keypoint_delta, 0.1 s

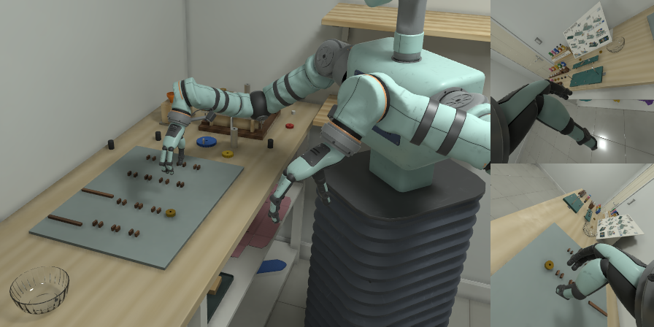R -181 695 1259, 1 100 1, -46 1 -89, 40, tips 13 13 104, 20 65 105, 5 65 105. L 98 467 714, 0 100 0, 90 0 43, 81, tips 13 10 103, 18 -89 104, 3 -90 105. Base. Camera 828, 1 48 88, 100 -2 0

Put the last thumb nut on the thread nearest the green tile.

R494510469491500507505499491t500500500i500500500m500500500 L500500500500500500500500500 B500500500
